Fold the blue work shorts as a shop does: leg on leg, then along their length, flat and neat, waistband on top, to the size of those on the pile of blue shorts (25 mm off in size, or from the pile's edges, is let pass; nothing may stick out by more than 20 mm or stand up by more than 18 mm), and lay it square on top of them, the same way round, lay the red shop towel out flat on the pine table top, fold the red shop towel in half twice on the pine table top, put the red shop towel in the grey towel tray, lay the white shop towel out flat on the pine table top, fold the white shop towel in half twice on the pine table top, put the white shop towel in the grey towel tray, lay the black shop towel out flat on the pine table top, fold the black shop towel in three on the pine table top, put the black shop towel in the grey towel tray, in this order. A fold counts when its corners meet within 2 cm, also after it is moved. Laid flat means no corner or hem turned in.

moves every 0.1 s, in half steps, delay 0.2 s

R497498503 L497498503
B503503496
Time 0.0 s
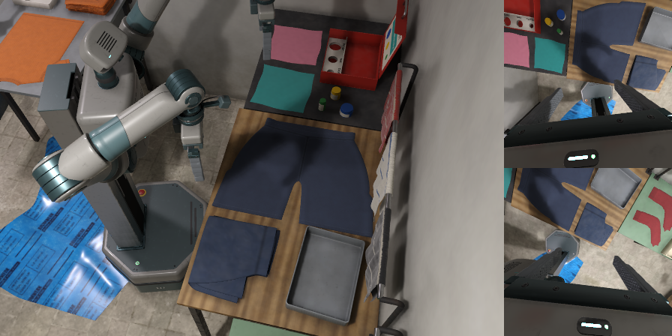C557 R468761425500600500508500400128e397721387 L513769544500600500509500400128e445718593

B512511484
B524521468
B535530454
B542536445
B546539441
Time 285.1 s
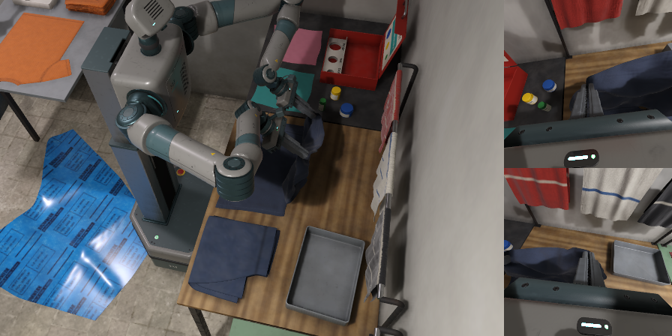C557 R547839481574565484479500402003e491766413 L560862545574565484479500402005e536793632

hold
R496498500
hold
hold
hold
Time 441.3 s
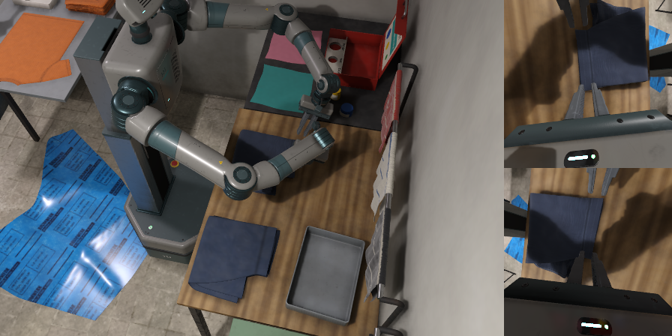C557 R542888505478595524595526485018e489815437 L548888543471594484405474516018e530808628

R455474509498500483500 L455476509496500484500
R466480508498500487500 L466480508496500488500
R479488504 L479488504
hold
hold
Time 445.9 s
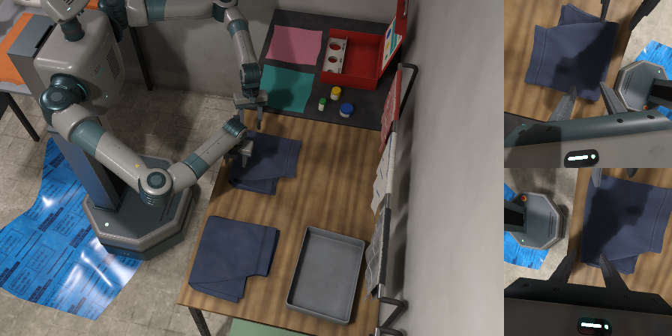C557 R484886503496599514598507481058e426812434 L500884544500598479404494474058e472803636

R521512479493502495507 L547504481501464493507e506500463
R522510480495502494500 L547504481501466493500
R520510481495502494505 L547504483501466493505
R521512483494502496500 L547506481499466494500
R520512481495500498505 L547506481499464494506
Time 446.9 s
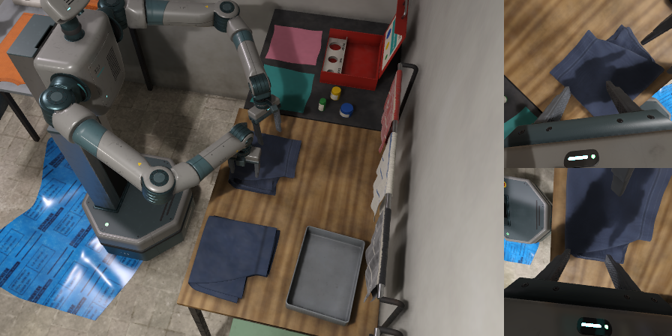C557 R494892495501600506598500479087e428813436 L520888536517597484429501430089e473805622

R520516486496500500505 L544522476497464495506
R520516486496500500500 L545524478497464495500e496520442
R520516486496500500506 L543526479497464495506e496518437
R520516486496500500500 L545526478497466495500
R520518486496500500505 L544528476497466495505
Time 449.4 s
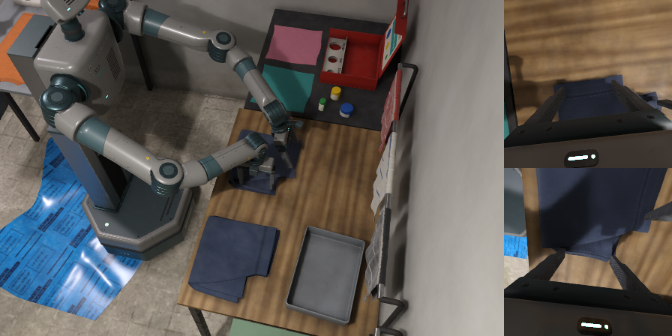C557 R504902488500600500598500479111e432817445 L542901524530595494479500402115e470815593

R498532501e503516514 L497526504
R498532501e503514514 L497526504
R498526501 L496520502
R497520504500500500497 L496516502
R496512502500500500509 L496508502
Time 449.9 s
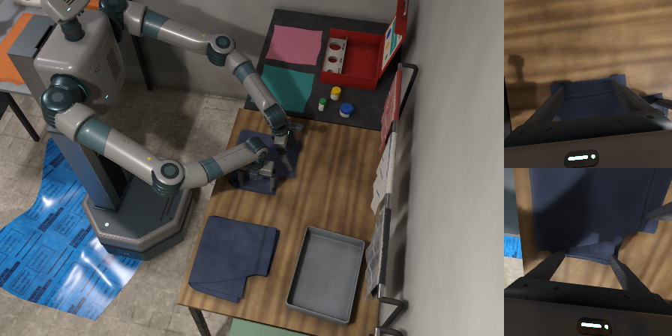C557 R504908488500600500598500479111e432819446 L542907524530595494479500402115e469818591

hold
R496502500500500500500
L498502501
hold
R498502501
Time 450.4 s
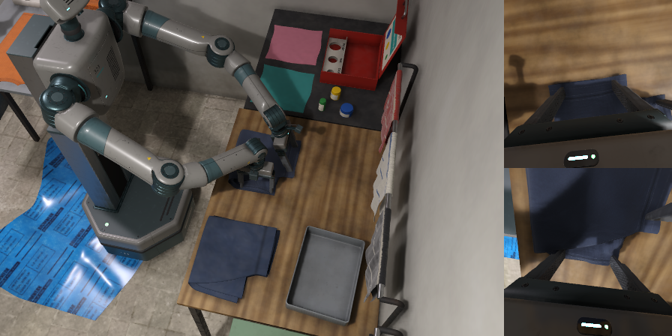C557 R504909488501600500598499479110e432820446 L542908524530595494479500402115e468819591

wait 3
R492502497501504502500
R486502494500506500500
R477502494500508500500 L495500503
R468502494498510501500
R465502497499510503500 L493500504
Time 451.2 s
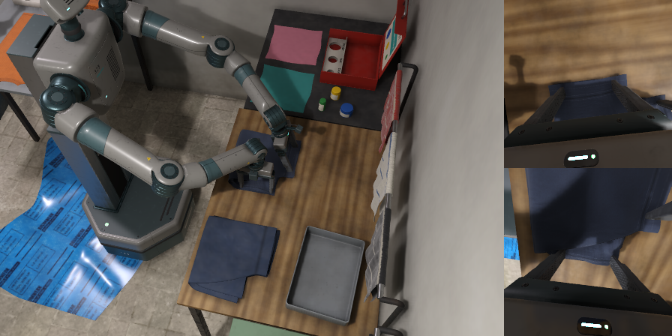C557 R503909488501600500597499477110e431820445 L542908524530595494479500402115e468819591

R462502499499510503500 L490500503
R462502503 L485500505
R461502506 L478502506
R461502506 L472502507
R461502506 L469500509e505496520
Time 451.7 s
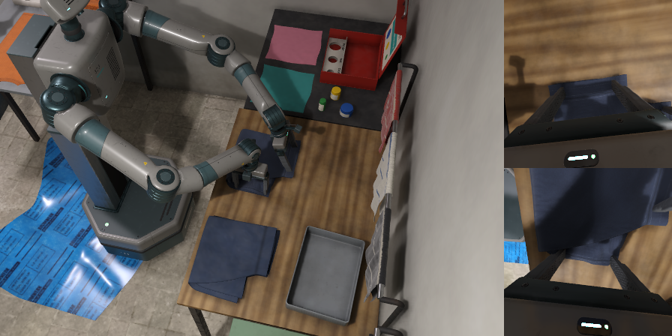C557 R497909488501600500596499471110e428820440 L541908524530595494479500402115e469819593

R461502508 L467500510
R461502508 L465500511
R463502507501500502500 L463502511
R463502507 L461502511
R465502506 L461502511
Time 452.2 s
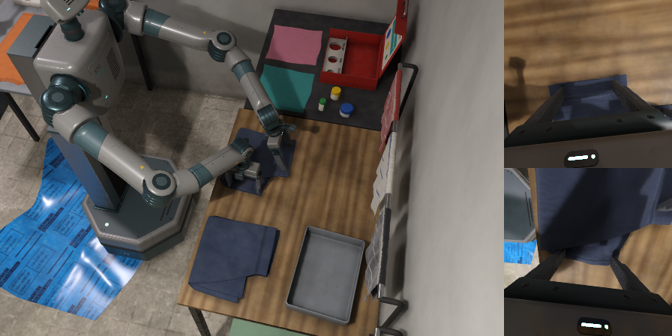C557 R490909489501600500596499471110e425821436 L535908525531595493479500402115e470817599

R465502506e494500492 L462500510
R465502506 L462500510
R466502508 L464500509
R470502506 L470502511
R476502505 L475502508
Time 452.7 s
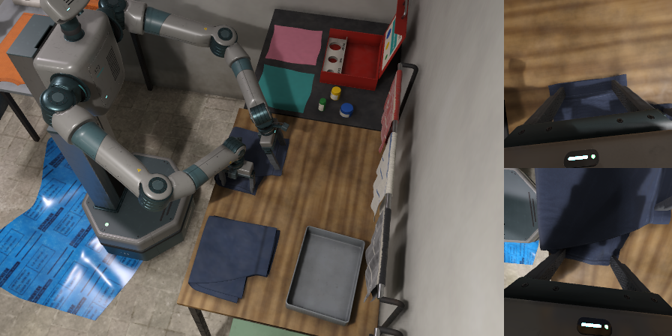C557 R484909490501600500596499471110e423821433 L527908527531595493479500402115e471817605

R482502504 L483502506
hold
hold
hold
hold
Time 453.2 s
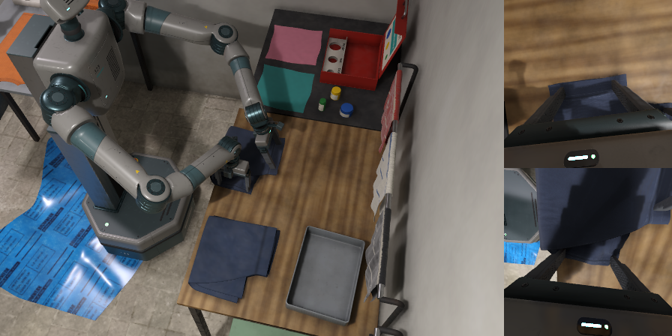C557 R481909491501600500596499471110e422821432 L524908528531595493479500402115e471817606

R496502500
hold
R496494500 L497494504
R496474500 L497476504
R496452500 L497456504e507474501
R496436502 L498442501e508464503
R496438502 L496444502
R498458501 L496462502
R498478501
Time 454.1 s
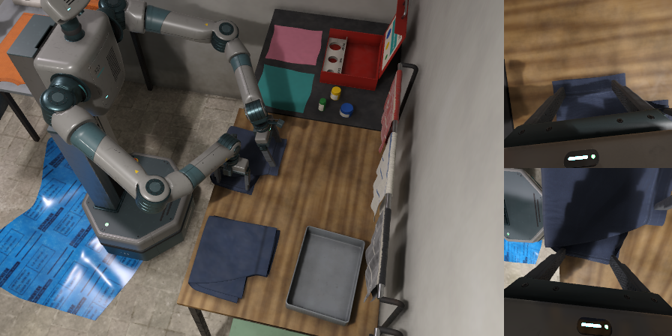C557 R480901491501600500596499471110e422817430 L524901528530595494479500402115e472812608

hold
hold
hold
R495494503499500498500 L495494507501506502500
R491492504499498494496 L491492513501514502500
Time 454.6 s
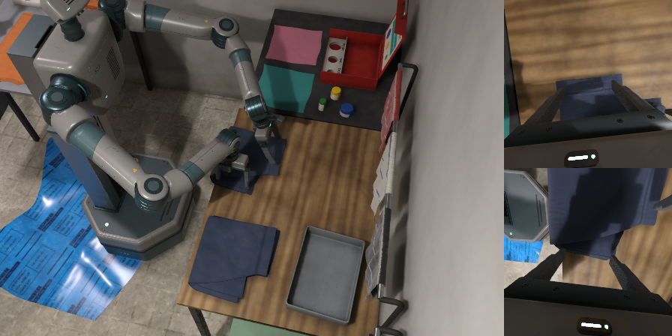C557 R480898491500600500596500471110e422815430 L524898528530595494479500402115e473811608

R487488506499498489500 L488488521504524503500
R483484511500496487497 L486486525504530504500
R481482512499496485500 L485484528505534506500
R479482512499496485497 L483484529504534507497
R478484511498496483500 L481486529504536507500
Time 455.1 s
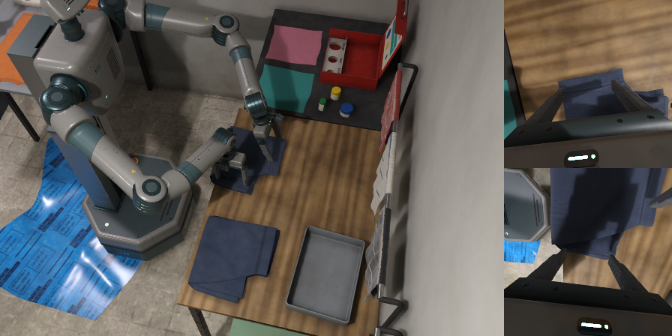C557 R479897492506600500596494472104e420815427 L523897531527596492466502406115e473809613

R477484512499496485497 L480488528504536507500
R478486513499494485500 L480488528505536506500
R477488512499496485500 L479490526505536506500e501490520
R478490513498496483500 L479490526505536506500e501488520
R476490514498496483495e488500488 L479492526504536507500e503490519
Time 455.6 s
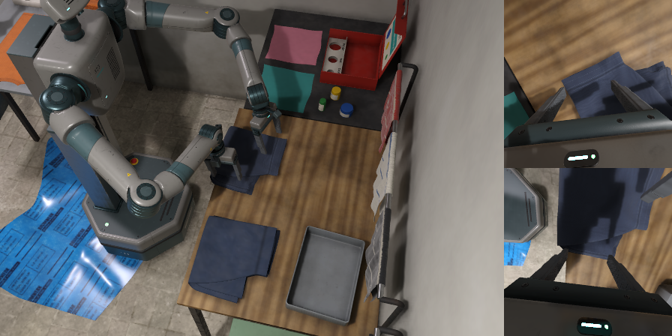C557 R474894494518598499595483476098e417814423 L519894536520597489443502418112e473807621

R476490514499496485500 L479492526504536507500
R475492512499496485497 L479494526504534507497
R475494512499496485500 L478496524505534506497
R473496513498494483500 L478496522505536506500
R474498515497496481500 L478496522507536505500
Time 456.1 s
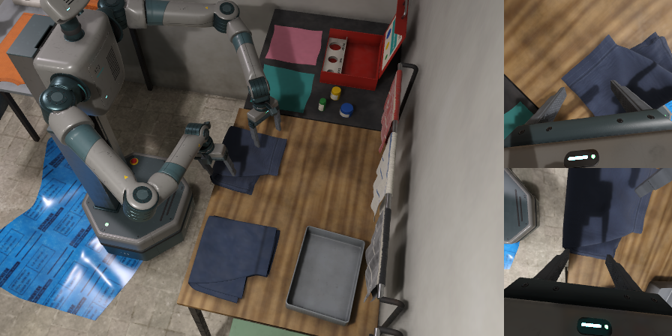C557 R470892496529596499593472478090e414815421 L515893541512598487424501435109e473805626

R472498516497498481495 L476498523506536504500
R469500518497500479500 L474500524505536502500
R469500518497500479500 L471502523505536502500
R465502519497500479500 L471504523507536501500
R465502519495500480495 L469504524507536501500
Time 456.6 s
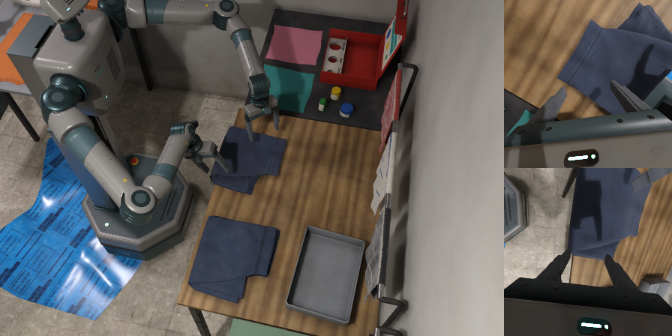C557 R464892499542591498589459481085e412820420 L511893546506599489410501457109e473804629

R465504519494500478500 L470506526507536501500
R466504521494500478500 L469506524507536501500e498496510
R466504521496500478500 L470506521507536501500e500494504
R466504521497500479495 L472506520505536502500
R467506519497500479500 L474506520505536502500
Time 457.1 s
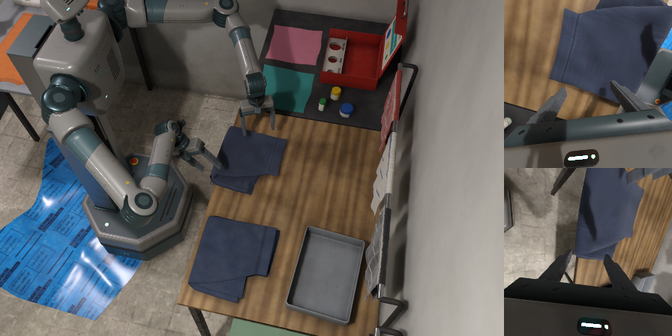C557 R457893504556582495581444483080e411828424 L504895551503600494401502484109e472804632

R469506518497500479500e499542525 L478506518505536502500
R472508516494500478500e502540526 L480504514507536501500
R474506515494500479495 L481504512507536501500
R478508513496500478500 L487502509507534501500
R478508511495500476497 L489502505504530500500
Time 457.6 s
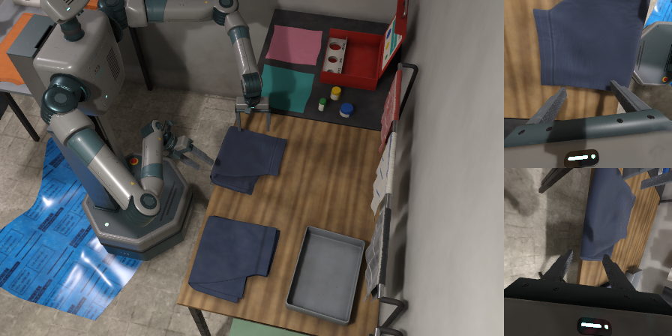C557 R452894507567574493572433484070e411837428 L500896554501600497400501508109e472803633

R478514511493500472500 L495502503503520501500
R477516512493500468497 L495504503
R478522511492500466500e467568528 L496504502
R478524511493500463500e451576522 L496504502
R482528509493500463500e437578518
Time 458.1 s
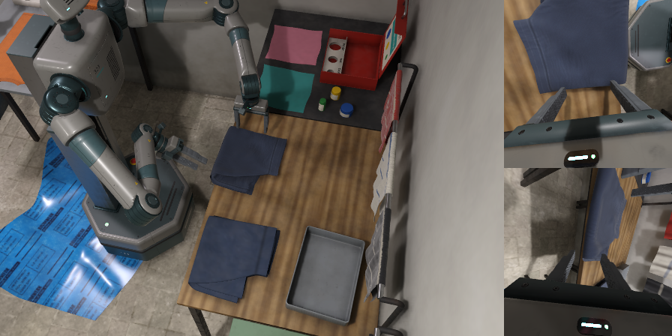C557 R447898509581557489556418488064e407849434 L499897555500600500403500524109e472803632

R486528507493500463496e434574515 L497502499
R488526504492500470500e440558510
R492520502496500478500e453542505
R496510502497500486500e472522503
R498504501e487510500
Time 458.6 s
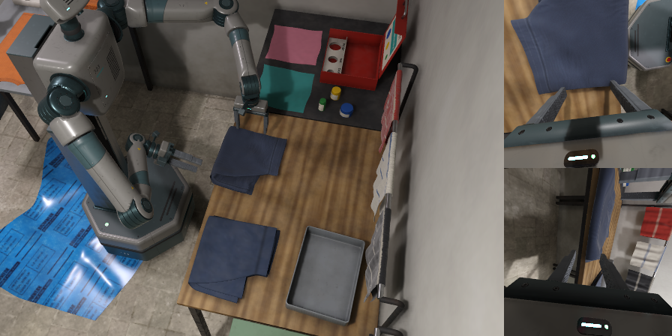C557 R445903510592538487537408492060e395863437 L499898555500600500403500524109e472804632

hold
hold
hold
L498498501
hold
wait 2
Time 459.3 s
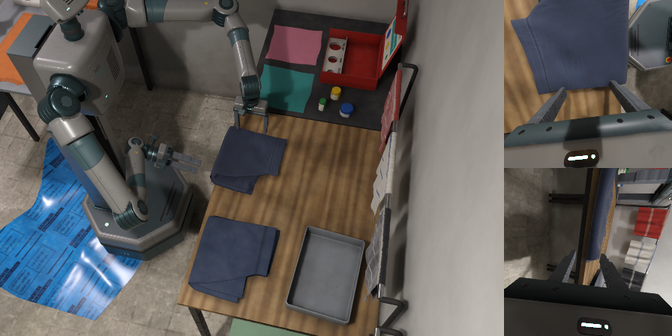C557 R444904510593534487533406492060e393865438 L499898555500600500403500524109e472804632

R499500498
hold
hold
R498498501
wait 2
L498504501
L498510501
L498520501
L498526501
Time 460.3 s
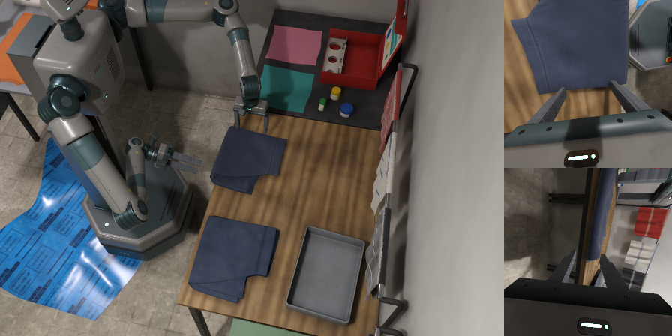C557 R444904510593534487533406492060e393864437 L499899555500600500403500524109e472804632

L498530501
L497530499
L497530499
L497530499e500514487
L498526501
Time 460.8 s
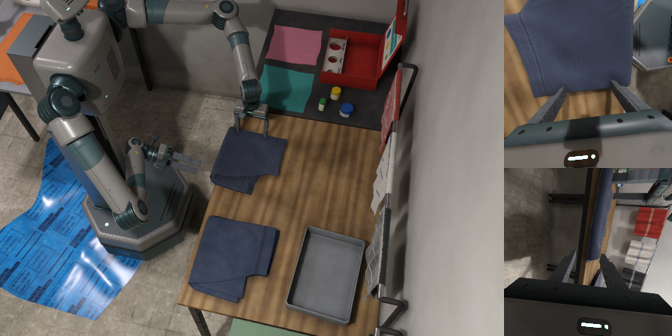C557 R444904510593534487533406492060e393864437 L499905555500600500403500524109e472808631

L498518501
hold
L496508502
hold
hold
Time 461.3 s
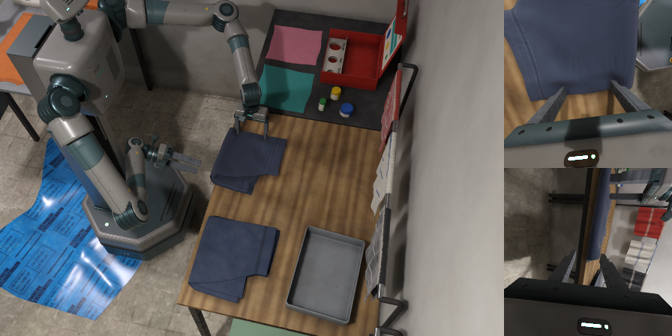C557 R444904510593534487533406492060e393864437 L499908555500600499403500524109e472809630

L497504504502500499500
hold
hold
hold
L496502504
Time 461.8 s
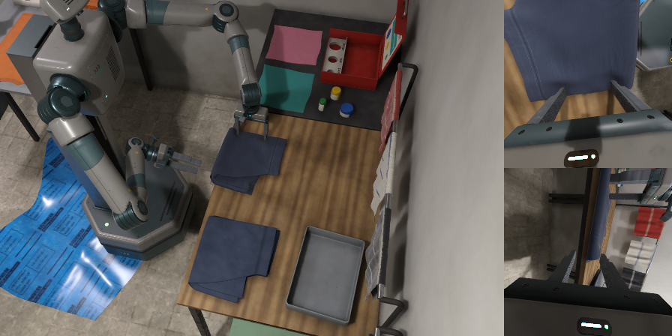C557 R444904510593534487533406492060e393864437 L499908555500600500403500525109e472809629

L492502506500498500500
L488502508500496500500
L485502510500494500500
L481502512500494500500
L482502513500494500500
L484502512
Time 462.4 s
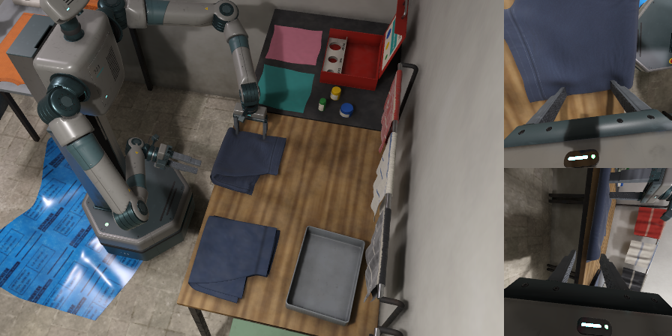C557 R444904510593534487533406492060e393864437 L497908556500600500402500522109e472809631

L487502509500496500500
hold
hold
hold
hold
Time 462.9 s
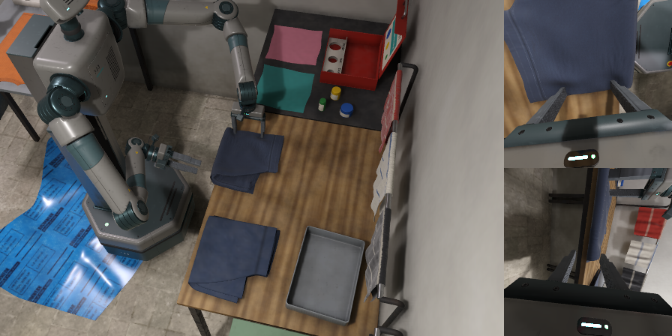C557 R444904510593534487533406492060e393864437 L495908557500600500402500519109e471809633

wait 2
L497490504
L497478504
L497460504
L496446502
L498446501
L498456501
L498474501
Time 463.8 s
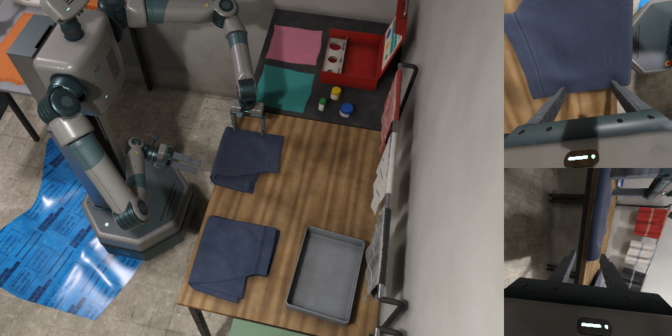C557 R444904510593534487533406492060e393864437 L495902558500600500402500519109e472805635

hold
hold
hold
R499498503500498500500e495502498 L489492501497500495500
R499498507499498498500e488506499 L479486503494502487493
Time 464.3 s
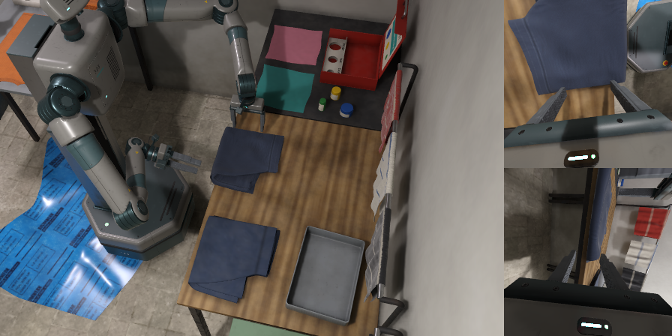C557 R444904510593534487533406492060e393864437 L495898558500600500402500519109e472804635

R499498512e483512502 L465480506489502478500
R500498518501498497500e483516506 L458474510487504473488
R502498521501496497500e484516508 L449474510486504471500
R503500523500496496500e484518508 L447476510485504470495
R504498522e483518511 L446482509485502470500
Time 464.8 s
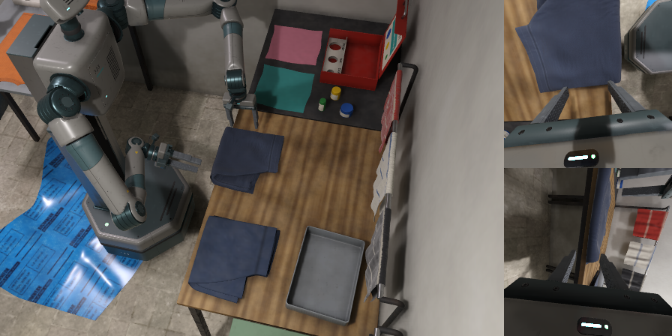C557 R445904513594533488532406493060e390867438 L488894559516598492404518521092e470802644

R503500525500496496500e485518514 L446486509485502470495
R503498525e492514515 L445492507485504470500
R504500527501496497500 L446496509487504469496
R506498530501496497500 L444500508489504468500
R507500532501496497500 L443502510490502467496e488550508
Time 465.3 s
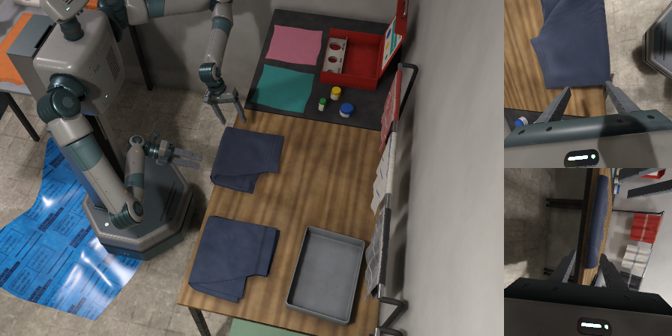C557 R446904518595531490530405494060e388871441 L478892560535592482410539520083e466806653

R508500534500496496500 L442502509490502467500
R511500535 L441504507490502467495
R511500535501496497500 L445504505490502467500
R511500535501496497500 L451506504490500467496
R508502530501496497500e517502521 L462508503490500467500
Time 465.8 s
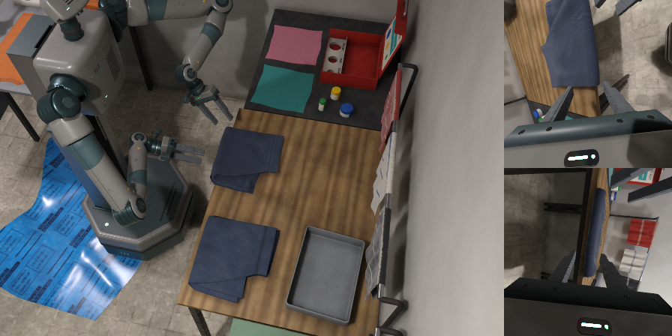C557 R448904525596529493528404494060e390873446 L467893562555579475422560518074e463818653

R507502528501496497500 L470508502490500467500
R509502522501496497500 L480510501490502467500
R510500520 L487512500491502464500
R512498519501498497500 L491516500491502464500e467568501
R511498517 L491520500491502464497e455576509
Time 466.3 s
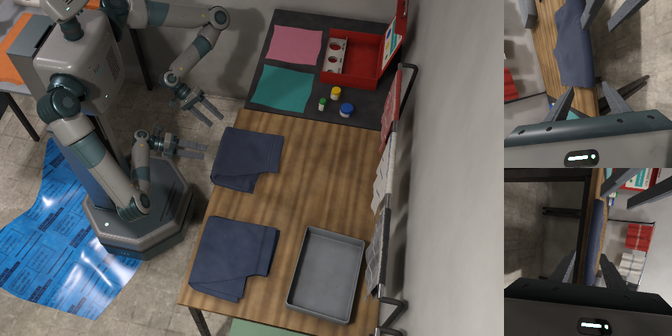C557 R450905530596527495527404494060e392874450 L461895563572562470438578513070e458834651

R512500514498498496500 L493522499490502467500e445578520
R511500513498498496500 L493526499492504466496e439580526
R512500510 L496528500492504466500e435574527
R511500508 L496530500492504466500e435570526
R510500506501500497500 L496526502492502470500e444556521
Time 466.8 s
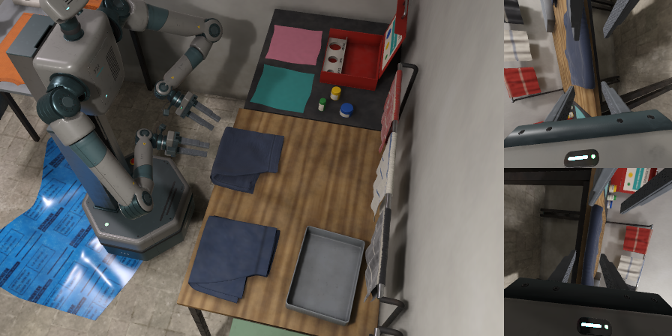C557 R453905533597525496525403495060e394874453 L460900563584541465459591509066e448850654

R506500504 L496520500494502479500e456542515
L497510499496502487500e473522509
R500498500
hold
L497500499500500500500
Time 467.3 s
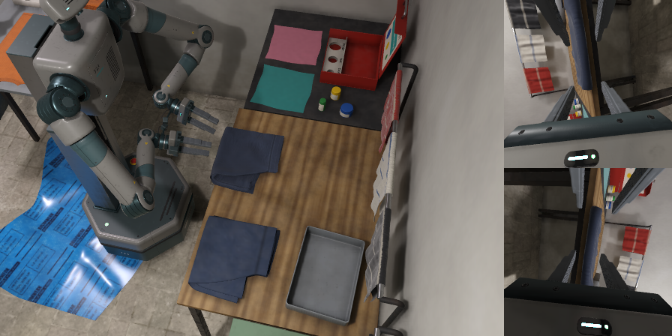C557 R455905534597524496524403495060e395874454 L460904563589527463473596506066e439858657

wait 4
L499498498
hold
hold
R505500497 L505500497
R512500496499500498500 L513500496501500497500
R522500494 L524502495500500496500
R526502494498500496500 L530504494499500494500
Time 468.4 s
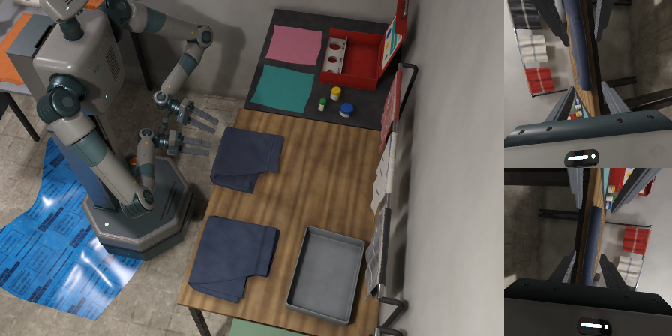C557 R455906534597524496524403495060e395874454 L460904562589527463473596506066e439858657

R530504492 L534506492497500495500
R531504491 L534506492499500494500
R531502491501500497500 L534506492499500494500e513492489
R531502491500500496500 L534506492499500494500
R526500494e516488497 L530504492
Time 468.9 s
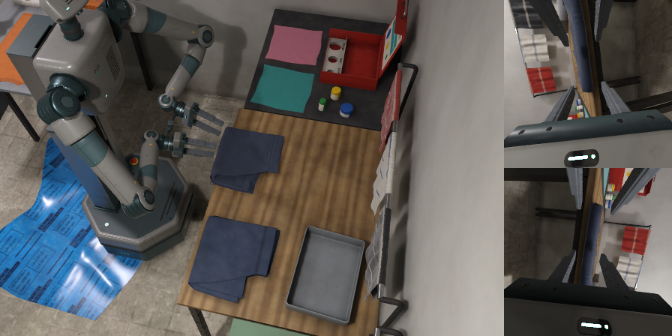C557 R461906533597522496522403496060e396872453 L467906561590523463477597505066e440857656

R520500495 L521502494
R511500499 L512500496499500498500
hold
R500498500
hold
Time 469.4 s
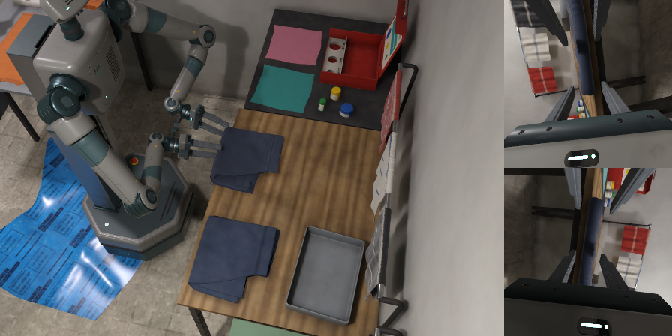C557 R466907532598520496520402496060e399871453 L472907560590520462480598504066e442857655

hold
hold
R497500499500500500490 L498500501500500500488
R497500499500500500480 L498500501500500500477
R497502499 L498502501
R498502501500500500490 L497502499500500500490
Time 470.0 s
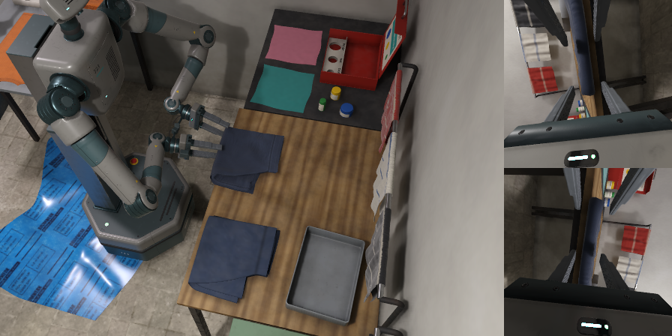C557 R466907532598521496520402496041e398871453 L472907560590520462480598504043e442857655

L497502499
R498500501500500500490 L497502499500500500490
R497500499
R497502499500500500490 L499502498500500500490
L499502498502500499490
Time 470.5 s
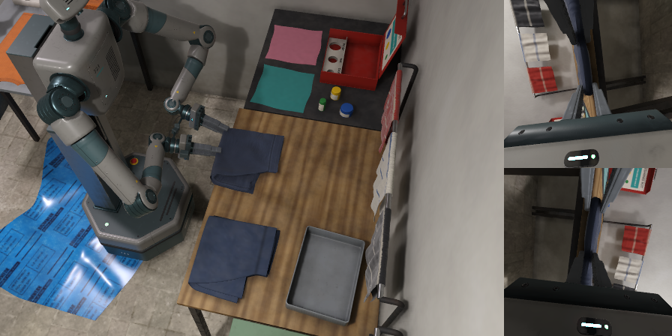C557 R466908532598521496520402496020e398871453 L472908560590520462480598504023e441857655

R499502498499500498494 L499502498502500499493
R500502500499500498494 L498502501500500500493
L498502501500500500494
hold
R497500499
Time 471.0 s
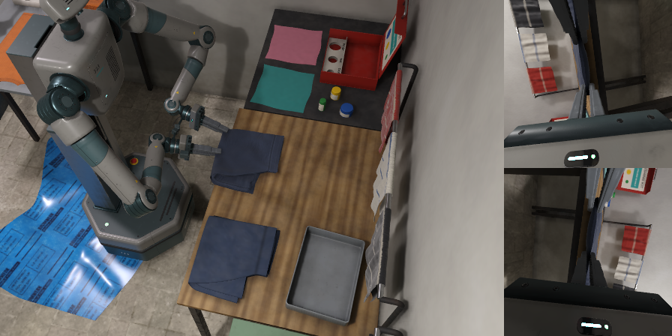C557 R466908532598520496520402496008e398872453 L472908560590520462480598504009e441857655

hold
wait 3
R497498499501500502510
R497498499501500502508
hold
hold
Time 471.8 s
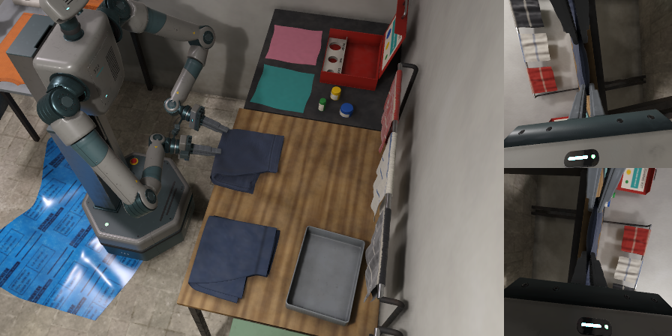C557 R466909532598520496520402496018e398872453 L472909560590520462480598504008e441857655

hold
R500498500
R498496496500500500518
R496496487
R492494475500500500505
R490496462
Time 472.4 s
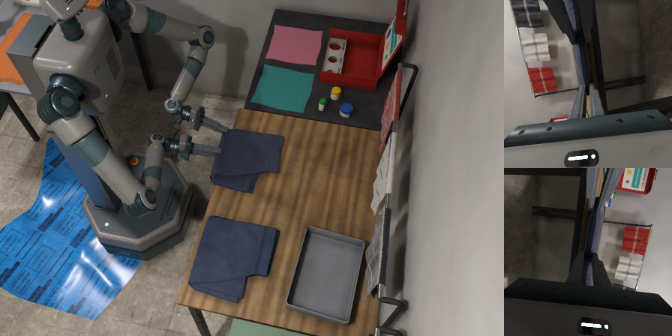C557 R466908532598521496521402496035e398871452 L472909560590520462480598504008e441857655

R489496461
R490496462e492484466
R494496474
hold
hold
